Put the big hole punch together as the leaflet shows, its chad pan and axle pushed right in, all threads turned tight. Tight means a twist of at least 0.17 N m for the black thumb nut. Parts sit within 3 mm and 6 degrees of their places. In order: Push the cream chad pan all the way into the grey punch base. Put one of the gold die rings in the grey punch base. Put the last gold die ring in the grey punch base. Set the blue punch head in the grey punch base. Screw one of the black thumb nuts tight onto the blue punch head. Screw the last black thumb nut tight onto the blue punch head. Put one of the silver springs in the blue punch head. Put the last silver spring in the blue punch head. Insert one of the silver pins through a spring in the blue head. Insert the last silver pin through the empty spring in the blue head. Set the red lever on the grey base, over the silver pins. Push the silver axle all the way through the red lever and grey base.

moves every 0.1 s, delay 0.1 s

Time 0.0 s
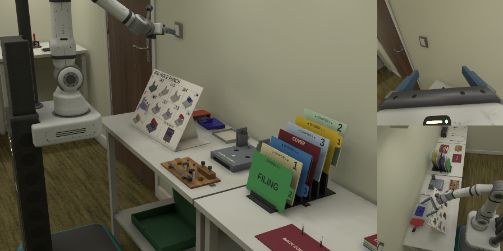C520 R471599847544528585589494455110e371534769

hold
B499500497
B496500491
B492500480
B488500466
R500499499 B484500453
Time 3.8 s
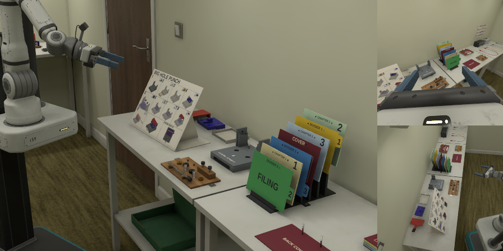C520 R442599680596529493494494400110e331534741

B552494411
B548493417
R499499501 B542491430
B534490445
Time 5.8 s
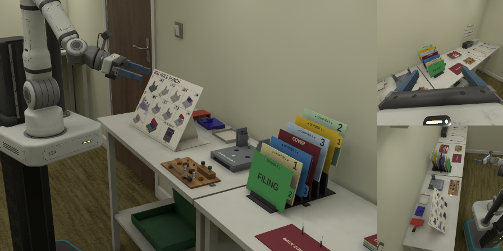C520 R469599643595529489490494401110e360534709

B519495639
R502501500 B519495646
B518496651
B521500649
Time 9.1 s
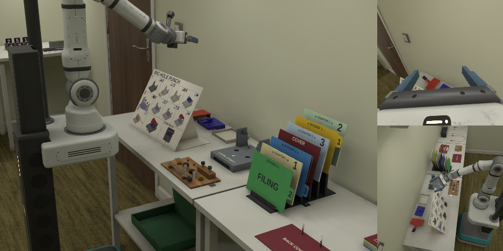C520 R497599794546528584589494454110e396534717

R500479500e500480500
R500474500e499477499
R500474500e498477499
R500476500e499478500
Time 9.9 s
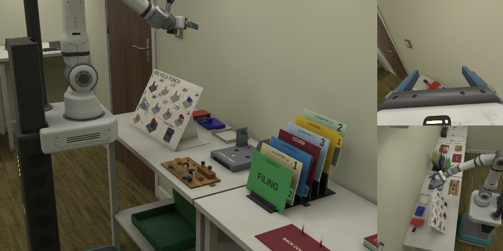C520 R497584794546528584588494454110e396519717

hold
hold
hold
R512509492497496500500
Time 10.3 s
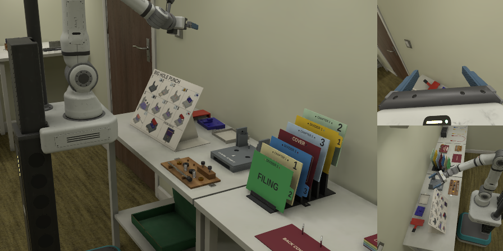C520 R497584794546528584589494454110e396519717

R525518484495492500495
R536526477493490501500
R539528475492489501489
R538528474491488500500
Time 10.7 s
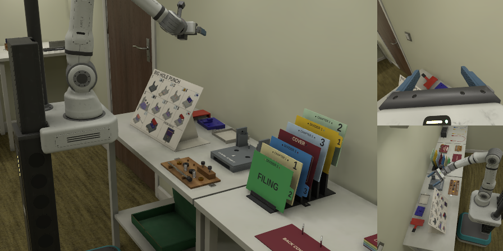C520 R507592787537535586593491464100e407520720

R538529473491488500494
R539530473492488501500
R539529473492488501495
R539530474491488500500
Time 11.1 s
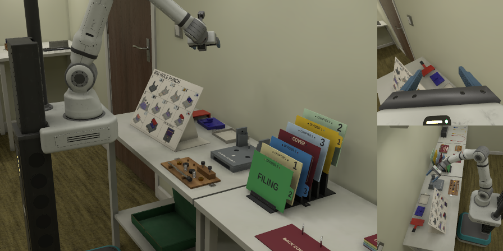C520 R522604776521546586598489482089e430525720

R538531474491488500494
R536534475491488500500
R534536476492488500494
R532539478492488500500
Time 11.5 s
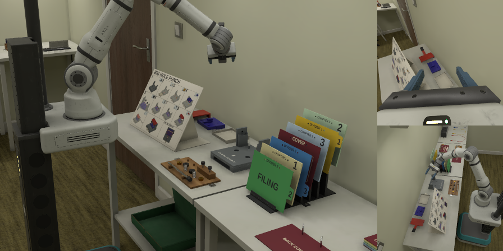C520 R538617765506557582599488501077e452535718

R530542478491489501496
R526546480491489501500
R523548482491488500500
R520551485492488500500
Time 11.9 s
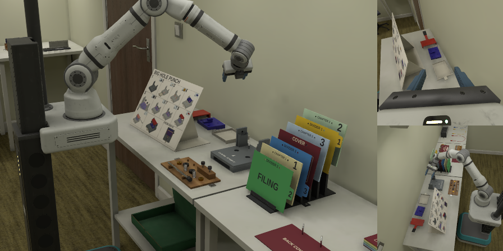C520 R549635756492566574598491519072e470550715

R517552487492488500500
R512555489491488500500
R509555491491488500500
R505555493491489500500
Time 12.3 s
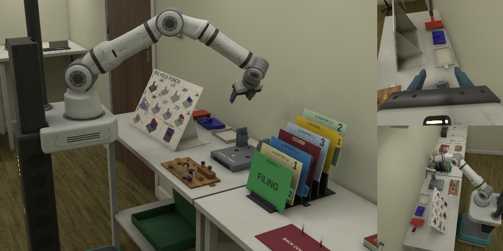C520 R556656751480575563593495536072e484568715

R503553494492489500500
R501544496494492500500
R500533498496495500500
R499517499
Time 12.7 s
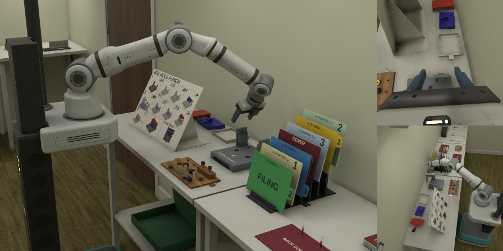C520 R557676749471580553587500548072e492585718

hold
hold
hold
hold
hold
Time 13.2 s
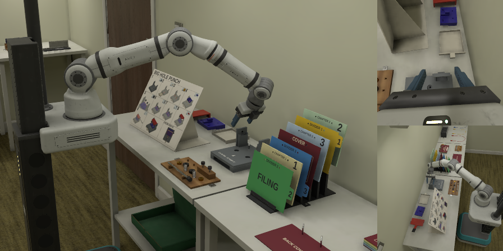C520 R557679749471581551587500549072e493587718

hold
R500512501
R500524501
R500532501500501499500
R501530501
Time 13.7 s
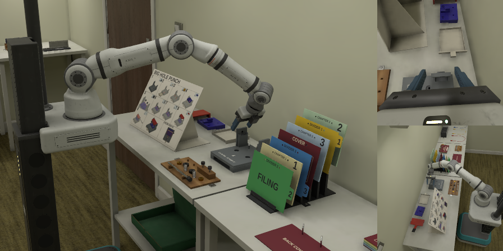C520 R557685749471581551587500549072e494590718

R500525500
R500521500
R500516500499500500500
R499513500
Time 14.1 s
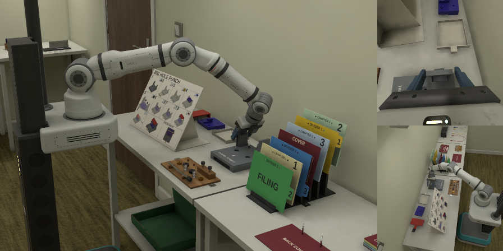C520 R557695749472581552587499549072e495597718

R500507500
hold
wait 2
R500500500500500500460
R500500500500500500460
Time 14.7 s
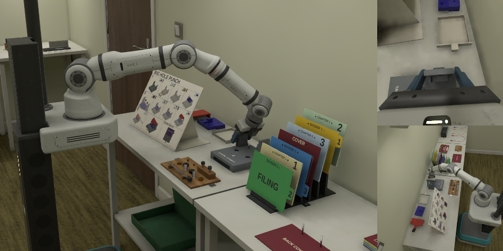C520 R557698749472581551587499549072e496599718

R500500500500500500460
R500499500500500500462
hold
hold
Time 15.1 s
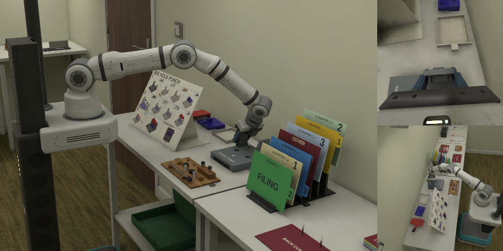C520 R557698749472581551587500549050e496600718

hold
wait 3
R508499501500507500500
R516498501500514500500
R524498500500520500500
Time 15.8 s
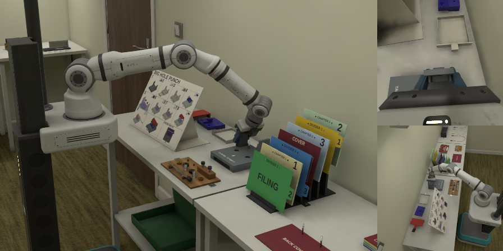C520 R557698749473581551588500547050e496600718

R527498497500521500500
R527497494499520500500
R525496492499520500500
R525496490499521500500
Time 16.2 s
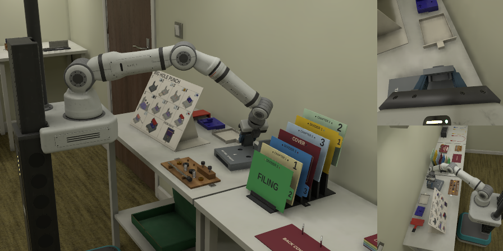C520 R565698750486581558597499525050e496601717

R525496488499521500500
R524495487499520500500
R522495487499519500500
R516496490499513500500
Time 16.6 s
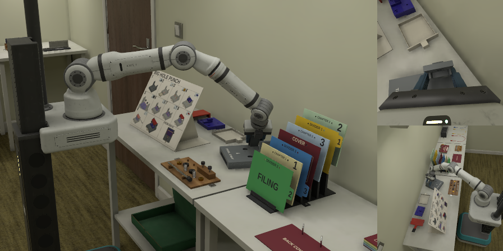C520 R573698747501581559600499500050e496600715

hold
hold
hold
hold
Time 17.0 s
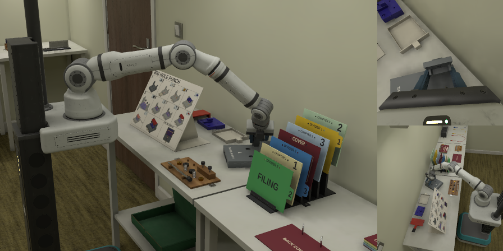C520 R576698745506581558599500489050e496599714

R507498496
R511498494
R514498493500502499500
R515498493500503499500
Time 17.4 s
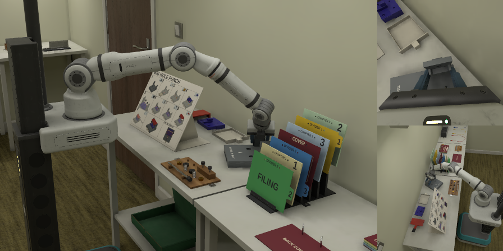C520 R577698745505581558599501490050e496601714

R515498492
R515498493500503499500
R512498494500503498500
hold
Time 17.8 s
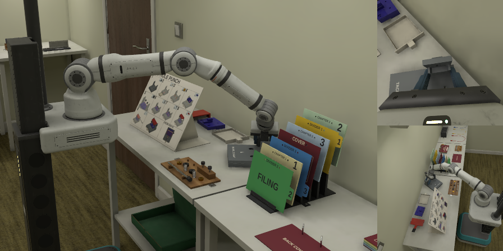C520 R581699744506581558599501488050e497605713

R506497496
hold
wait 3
R502499499500501499510
R500500500500500500518
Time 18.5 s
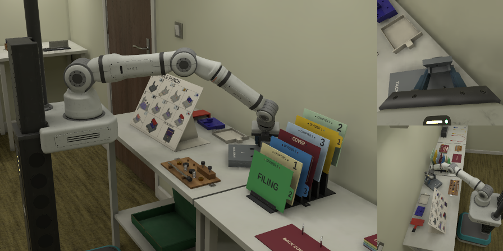C520 R582699743507581558599500487049e497606713

R500500501
hold
hold
hold
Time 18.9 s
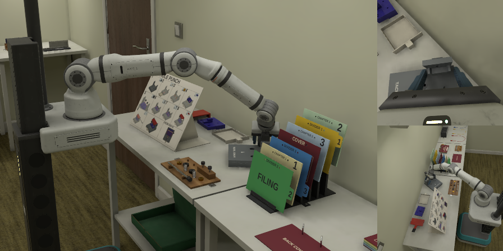C520 R582699744507581558599500487067e497606713

hold
R500486500
R500472500
R500462500
R499465500500499499500
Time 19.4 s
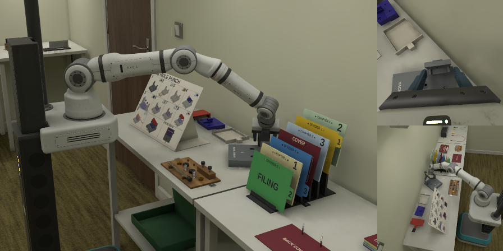C520 R582694744507581558599500487067e496602713

R500473499498494496500
R499482499497489493500
R498488500496485490500
R497491501495484489500
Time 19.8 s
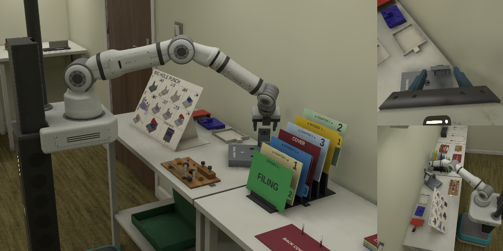C520 R582682743507582557600495495067e494593713

R495493501495483490500
R495493501495483490500
R493495501495482491500
R492495502495482491497
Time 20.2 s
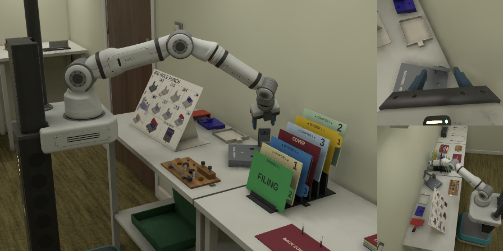C520 R580679744507585552596481519067e493589715

R491497503495482492500
R491498503496482492500
R491499502496482492500
R491499502496482492500
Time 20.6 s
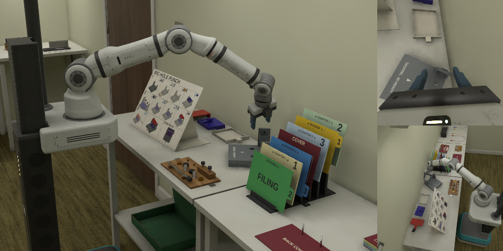C520 R577678745504588548585472544064e492584717

R491500502496481493500
R491500503496481493496
R491501503496481493500
R491501503496481493500
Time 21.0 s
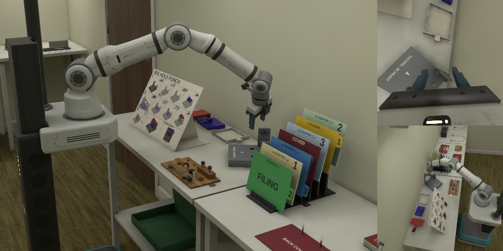C520 R573678746502590543568467566060e491581719

R491502502496481494500
R491502502496481494500
R491501502497481494500
R491501503497481494496
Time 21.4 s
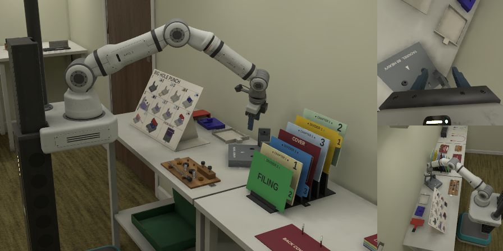C520 R570679747499593538544466583060e490579721

R491502503497481494500
R492503503497481494495
R492502503497481495500
R492501503497480495500
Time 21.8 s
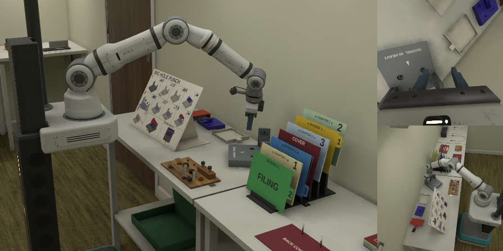C520 R566680748498594533517468593055e488577723

R492501504497480495500
R492502504498480495500
R493502504498481495500
R494503504498481495496
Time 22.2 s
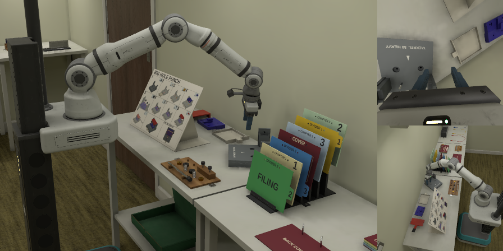C520 R563681750496596528485472595055e487575726

R494502506497480495500
R494502506497480496495
R495501506498480496500
R495502505498481496500
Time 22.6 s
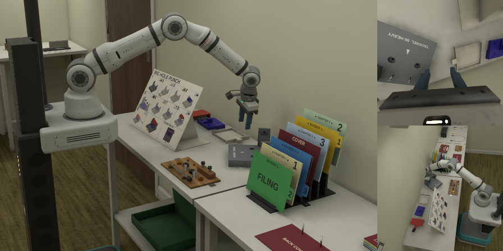C520 R561682752495597523461477589050e487574729

R496502506498480496500
R496502507498480496500
R497502506498480496500
R497502506498481496497
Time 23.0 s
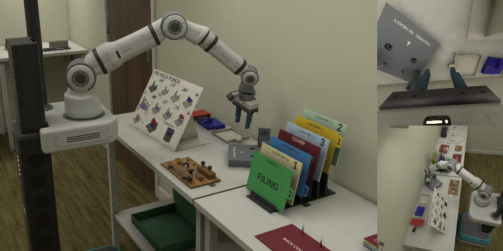C520 R559682754494598519436482575050e486574731

R497502507498480496500
R498502508498480496495
R498501507498480496500
R498501507499480496500
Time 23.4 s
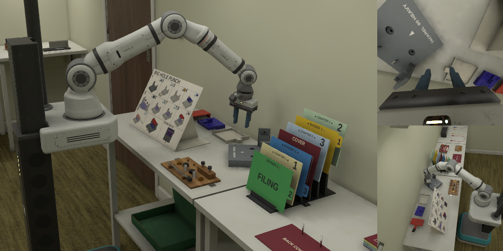C520 R558683757495599514417488555045e486574734

R499501507499480497500
R500502507498480497500
R500502507498480496500
R500502507498480496497
